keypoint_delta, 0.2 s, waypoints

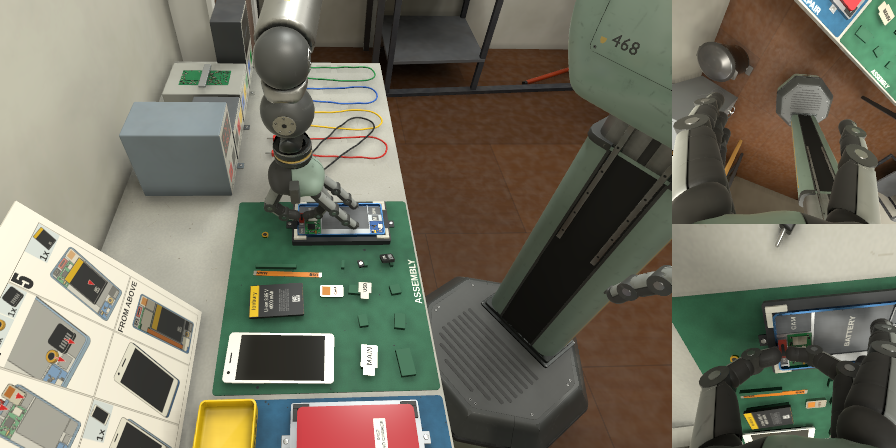R -43 601 520, 6 100 0, 100 -6 3, 3, tips 0 -12 129, 23 95 135, 0 9 131, -23 93 137. L 342 370 169, 0 100 0, -57 0 82, 126, tips 0 76 145, 23 -74 147, 0 -74 147, -23 -74 147. Base. Camera 625, 2 76 65, 100 -3 0

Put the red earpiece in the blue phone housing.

R501500499504499500495499500t500502499i500500500m500497499r500504496 L501500499500501500500501500 B500500500
